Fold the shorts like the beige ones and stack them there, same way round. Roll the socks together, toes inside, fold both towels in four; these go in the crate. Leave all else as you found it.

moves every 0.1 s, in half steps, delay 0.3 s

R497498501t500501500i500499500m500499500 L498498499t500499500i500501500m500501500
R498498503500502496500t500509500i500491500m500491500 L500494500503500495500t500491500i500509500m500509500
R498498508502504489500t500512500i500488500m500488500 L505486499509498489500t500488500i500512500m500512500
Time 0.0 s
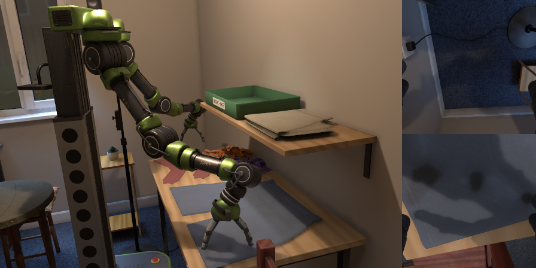C516 R510657486500600500599500512126t500425646i512574647m488574647e457584535 L473658780500600500401500488126t500575645i512426647m488426647e434584720

R497498510501504482500t500511500i500489500m500489500 L511480497512498484500t500489500i500511500m500511500
R497496512500506479500t500510499i500490499m500490499 L515476495517496480500t500489500i500511500m500511500
R495496516501506478500t500511500i500489500m500489500 L516474493518496478500t500489500i500511500m500511500
R498496520502506476500t500511500i500489500m500489500 L516474488519496476500t500489500i500511500m500511500
R497496521502506473500t500512500i500488500m500488500 L517472487518496473500t500497500i500502500m500502500
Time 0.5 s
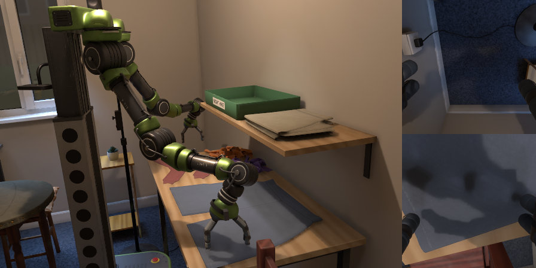C516 R510657488506600501599494511107t500437646i512561647m488561647e454586537 L475655780506600505401507487107t500563646i512438647m488438647e431587717

R499496522502508473500t500511500i500489500m500489500 L519470483518496473500t500486500i500511500m500511500
R498494524503510471500t500511500i500489500m500489500 L519468479517494471500t500498500i500501500m500501500
R498494527504512473500t500506500i500495500m500495500 L521466473518494469500t500486499i500511500m500511500
R497494529505512471500t500509499i500493499m500493499 L520464465517492466500t500502500i500499500m500499500
R498492531507512472500t500503500i500496500m500496500 L521462457516492465500
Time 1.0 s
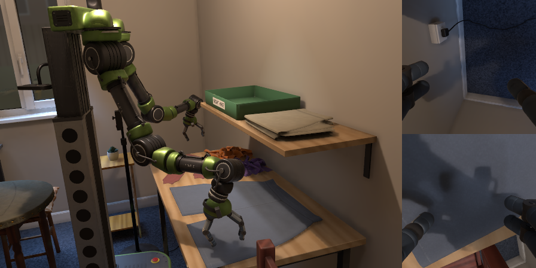C516 R510656492525597501597475505073t500454646i512544647m488544647e444593542 L480649778524595519405527486080t500548646i512451647m488451647e424594708

R498492536508514470500t500504500i500497500m500497500 L522460443512490463500t500506500
R498490538510516471500t500515498i500488499m500488499 L522460430509490461500
R498488543512520472500t500501500i500499500m500499500 L521460417503486463500
R499486546513520473500t500498500i500500501m500500501 L518462406498486464500
R499484550515522474500i500504501m500504501 L514466397493484468500
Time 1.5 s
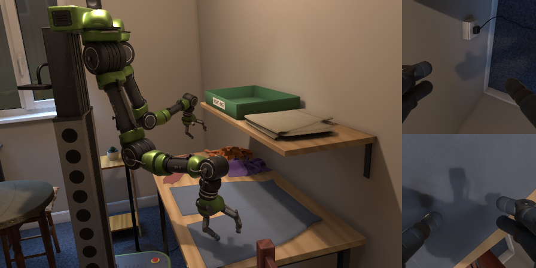C516 R511655499545589502589456494057t500463646i512537647m488537647e434599548 L485641769545583532416551485079t500548646i512452647m488452647e415600697

R498484555518524478500i500502500m500502500 L511470390489482471500
R499480557518526481500 L508472387485480475500
R498478559522528483500 L506476386481480477500
R499476562522528485500 L505478385477480480500
R497476565523530488500 L500482384473480482500
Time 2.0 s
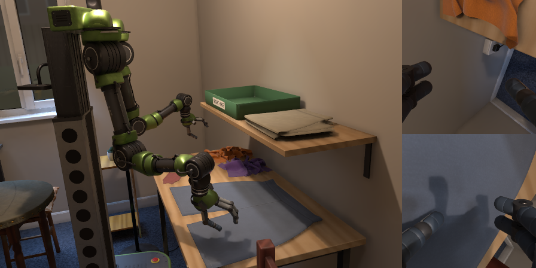C516 R511652509561579502577442475055t500464645i512535647m488535647e424602556 L489633748560571537433570474080t500549646i512452647m488452647e403604683

R497474565523530492500 L498482383472478484500
R496472567525530496500 L497484382470476487500
R494472566526530499500 L497486382469474489500
R494472566525530501500 L497488382467474490500
R492470565524530502500 L496490384466474492500
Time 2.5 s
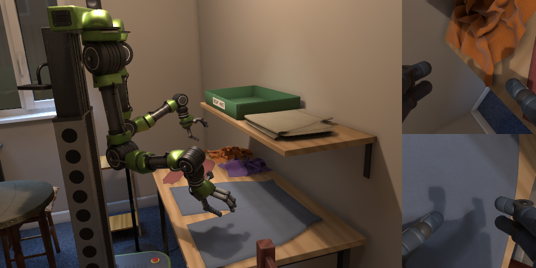C516 R511647523567574499564441450055t500463645i512536647m488536647e415604563 L490629723563569535449571452080t500549646i512452647m488452647e392604675

R491470567525528505500 L495490389465472493500
R490468566524528507500 L493490392464472495500
R489468567524528507500 L494490399464472495500
R489468567523528509500 L494492406466472494500
R486468568524526510500 L496492412468472495500
